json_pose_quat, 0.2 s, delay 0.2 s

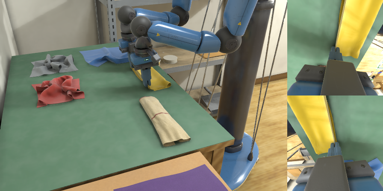R 413 -95 827, -9 1 -100, 99 -5 -9, 2. L 422 93 827, -9 1 -100, -100 5 9, 2. Base. Camera 767 962 1312, -31 -81 -50, -93 36 -2
{"right": {"position": [0.413, -0.095, 0.827], "rotation": [0.034, -0.722, -0.690, 0.030], "gripper": 0.002}, "left": {"position": [0.422, 0.093, 0.827], "rotation": [0.029, 0.689, -0.723, -0.032], "gripper": 0.002}, "base": [0.000, 0.000, 0.000]}

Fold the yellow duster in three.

{"right": {"position": [0.418, -0.096, 0.824], "rotation": [0.036, -0.722, -0.690, 0.035], "gripper": 0.000}, "left": {"position": [0.426, 0.094, 0.824], "rotation": [0.036, 0.689, -0.723, -0.039], "gripper": 0.000}}
